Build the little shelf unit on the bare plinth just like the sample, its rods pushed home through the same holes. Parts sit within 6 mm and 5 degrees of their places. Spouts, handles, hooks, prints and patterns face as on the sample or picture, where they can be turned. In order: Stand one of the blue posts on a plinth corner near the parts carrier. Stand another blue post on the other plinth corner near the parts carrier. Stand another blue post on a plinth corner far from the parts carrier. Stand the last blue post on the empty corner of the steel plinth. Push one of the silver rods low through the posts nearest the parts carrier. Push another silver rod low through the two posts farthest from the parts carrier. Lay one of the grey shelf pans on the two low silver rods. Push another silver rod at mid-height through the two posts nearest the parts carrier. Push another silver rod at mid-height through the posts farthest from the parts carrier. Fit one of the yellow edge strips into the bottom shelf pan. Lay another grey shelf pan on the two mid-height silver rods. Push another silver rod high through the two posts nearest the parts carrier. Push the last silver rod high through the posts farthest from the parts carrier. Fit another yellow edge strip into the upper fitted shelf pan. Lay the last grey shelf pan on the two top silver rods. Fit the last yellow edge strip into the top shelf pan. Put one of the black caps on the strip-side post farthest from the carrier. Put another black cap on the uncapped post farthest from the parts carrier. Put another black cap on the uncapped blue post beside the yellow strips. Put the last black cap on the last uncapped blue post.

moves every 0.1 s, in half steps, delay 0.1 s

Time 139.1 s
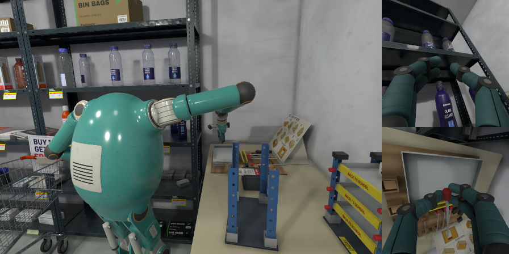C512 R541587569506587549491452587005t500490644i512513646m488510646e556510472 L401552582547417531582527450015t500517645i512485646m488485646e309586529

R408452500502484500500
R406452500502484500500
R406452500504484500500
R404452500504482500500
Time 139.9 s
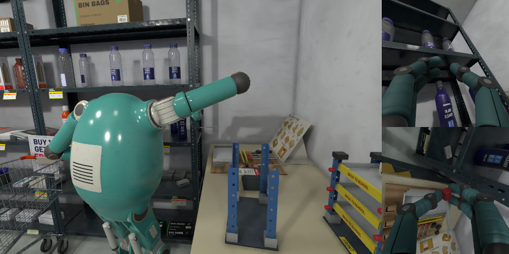C512 R500566569494585552470449580005t500489644i512513646m488510646e552500482 L401552582547417531582527450015t500517645i512485646m488485646e309587529

R406452498502484500500
R410454500502484498500
R418458500502484498500e471466545
R438468500502488500500e477470531
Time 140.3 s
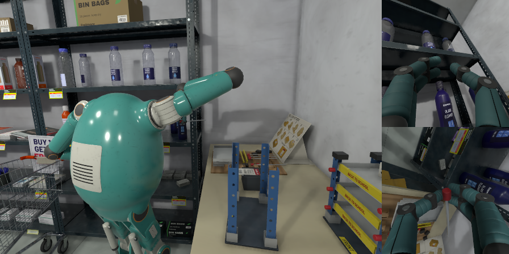C512 R481556568489585552460448576005t500489644i512513646m488510646e546494492 L401552582547417531582527450015t500517645i512485646m488485646e309586529

R460476501502492502500
R480490501
R494494500
hold
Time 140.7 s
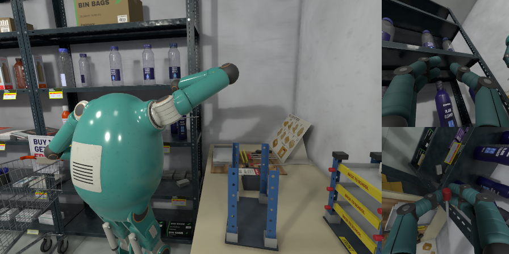C512 R475553568487584553458447574005t500489644i512513646m488510646e544491495 L401552582547417531582527450015t500517645i512485646m488485646e309587530

hold
B499500498
B498499492
Rt500521489i500475487 B496498484
B493498475
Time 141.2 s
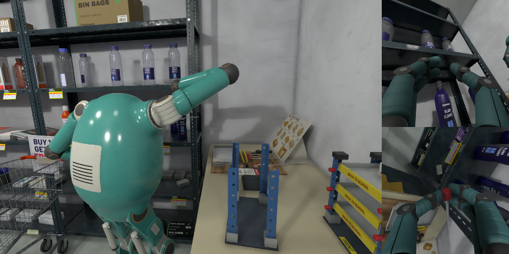C512 R476553566488584553459447574005t500489644i512513646m488510646e544491491 L403552581547417530581527448015t500517645i512485646m488485646e310587531

B490497466
B488496458
B486496451
B485495444
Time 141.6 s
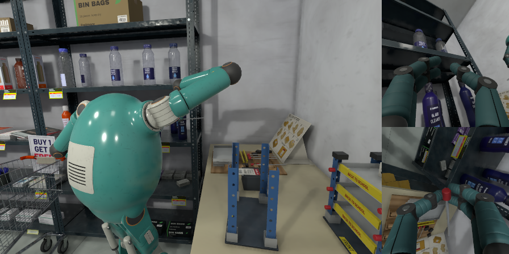C512 R482553557493584554466447578005t500489644i512512646m488510646e543492477 L410552579550417526576527441015t500517645i512485646m488485646e313587537

R500500500500500498500 B483495438
B481494433
B480494428
B479494423
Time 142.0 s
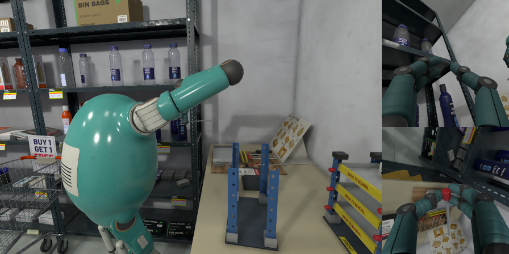C512 R493553535504584554483447583005t500489644i512512646m488510646e534491439 L427552571554417515562527427015t500517645i512485646m488485646e325587552

B478494420
B477493419
B477493419
B477494418
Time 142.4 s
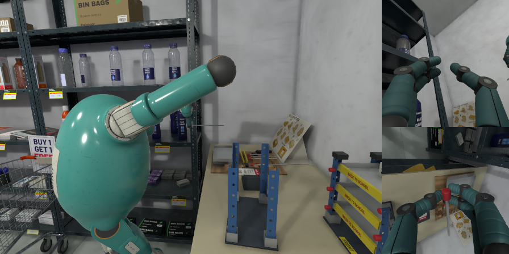C512 R499553510516584552501447585005t500489644i512512646m488510646e522491412 L442552559556417503545527415015t500517645i512485646m488485646e336587561

B477494418
B478494420
B479494423
B480494427
